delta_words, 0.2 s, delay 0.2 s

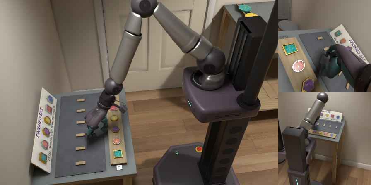R -190 1030 793, 1 100 0, -77 0 -64, 16, tips 17 26 106, 18 68 108, 7 45 64, -10 41 58, -21 41 52. Base. Camera 1917, -1 70 71, 100 1 0

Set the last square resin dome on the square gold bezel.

R right 52 up 2 near 51 cw 20 close 15t500503499i501496499m500500500r500500500l501500500 B500500500
